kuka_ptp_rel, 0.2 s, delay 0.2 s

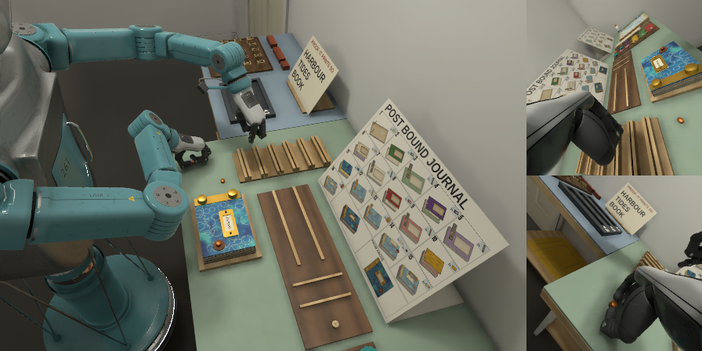R joints 69 -5 -94 93 22 -90 89, 415 127 -5, 0 0 -100, 98 18 0, 8, tips 17 30 106, 18 63 107, 6 43 74. L joints 81 29 -70 84 80 -63 -13, 580 72 114, 0 0 -100, -47 88 0, 0, tips 21 -44 80, 18 -48 125, 6 -44 75. Torso joints 258. Base. Camera 425 -648 781, 17 65 -74, 97 -25 1

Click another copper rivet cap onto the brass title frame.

R: GRIP(1.2)
R: SET_index({index_x 0.1, index_y -2.6, index_z -0.2})
